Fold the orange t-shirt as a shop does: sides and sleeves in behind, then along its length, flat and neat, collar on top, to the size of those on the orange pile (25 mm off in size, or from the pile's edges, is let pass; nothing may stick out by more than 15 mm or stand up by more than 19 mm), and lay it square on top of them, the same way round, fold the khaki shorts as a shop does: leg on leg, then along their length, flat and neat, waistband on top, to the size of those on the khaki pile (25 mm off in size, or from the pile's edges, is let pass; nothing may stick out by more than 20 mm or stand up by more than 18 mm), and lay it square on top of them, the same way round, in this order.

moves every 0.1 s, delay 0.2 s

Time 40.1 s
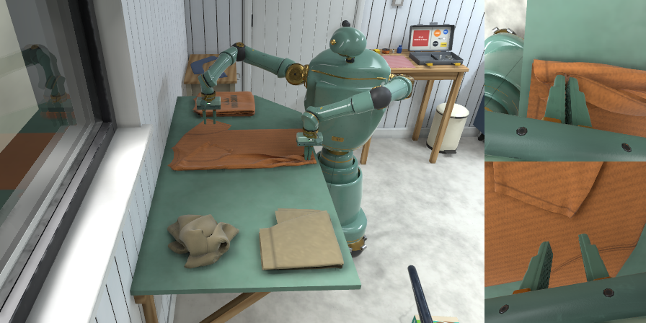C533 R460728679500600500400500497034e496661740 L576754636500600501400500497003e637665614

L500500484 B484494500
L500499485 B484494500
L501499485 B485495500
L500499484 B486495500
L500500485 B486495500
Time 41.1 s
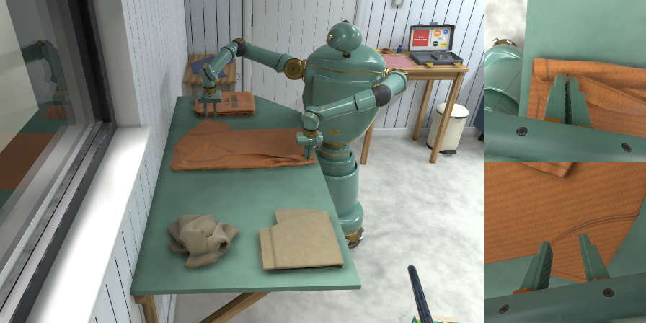C533 R460728697500600500400500497034e495661757 L576754636500600500400500496003e641669627

L501499490 B490497500
L500499492 B491497500
L500499492 B492497500
L500500493 B493497500
L501500494 B495498500
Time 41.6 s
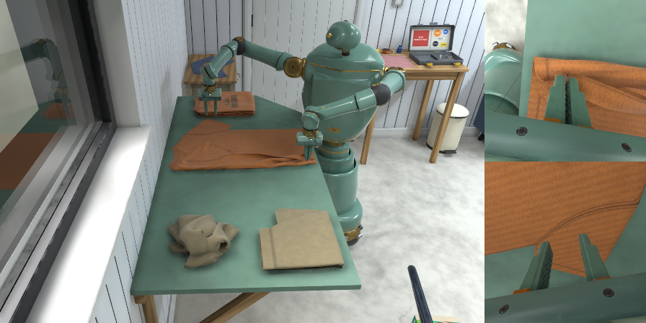C533 R460728702500600500400500497034e495661764 L576754636500600500400500497003e642671633

L501500496 B496499500
L500499497 B496499500
L500499498
hold
hold
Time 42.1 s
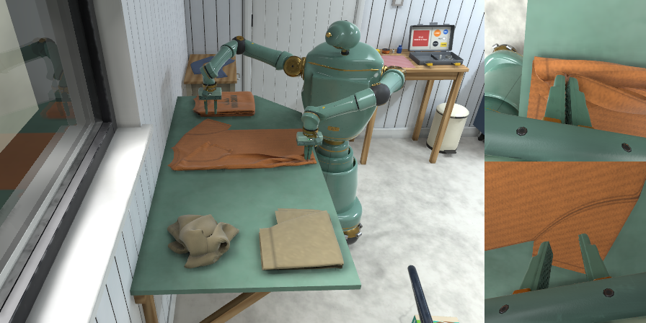C533 R460728705500600500400500497034e495661767 L576754637500600500400500497003e643671635

hold
hold
L501493497495500500500
L501486493489500500500
L501482491487500499500
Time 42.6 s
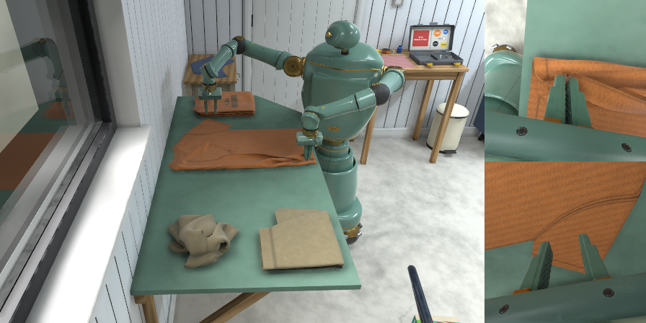C533 R460728705500600500400500497034e495661767 L576754636500600499400500496003e643671636

L501481490487500499500
L502481489487500500500
L502482487487500500500
L502486486487500499500
L502490486487500499500
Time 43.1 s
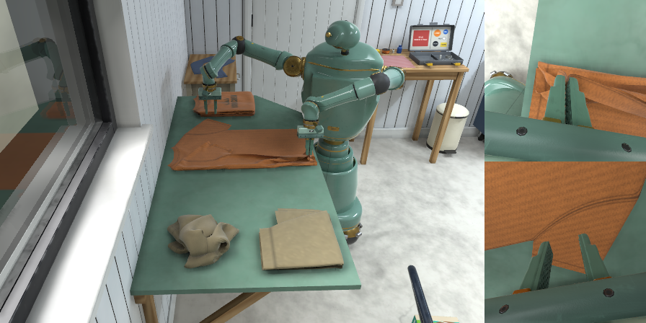C533 R459728705500600500400500497034e495661767 L576744630500597476400500497003e642661639

L502494485487500500500
L502497483487500500500e495500503
L502499481487500499500e499506499
L502499479487500500500e497505500
L502498479486500500500e498507499
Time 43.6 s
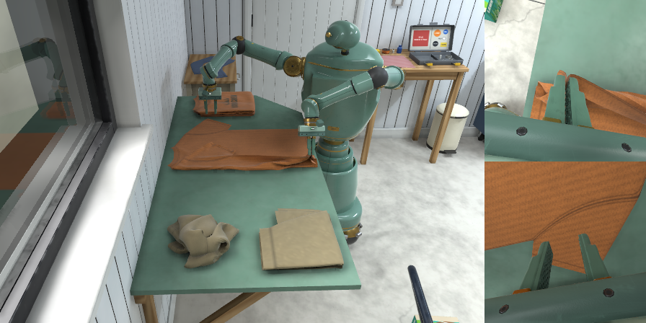C533 R460728705500600500400500497034e495661767 L577740621502588453400500497003e640656642

L502499480486500500500e498512497
L502499483486500500500e498513497
L501499487487500500500e498511498
L500498493492500500500e497506500
L501499498
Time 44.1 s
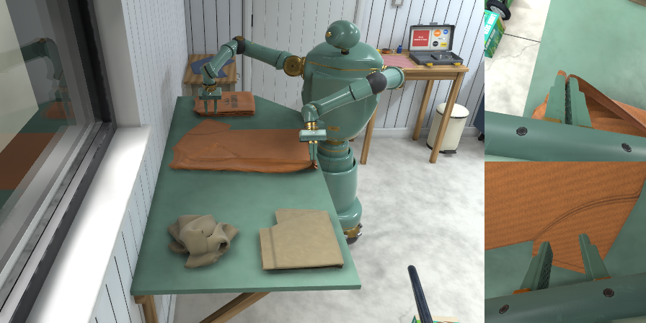C533 R460728705500600500400500497034e495661767 L578740611502574433400500497003e639661640

L501499500
hold
hold
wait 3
Le507514492
Le514532484
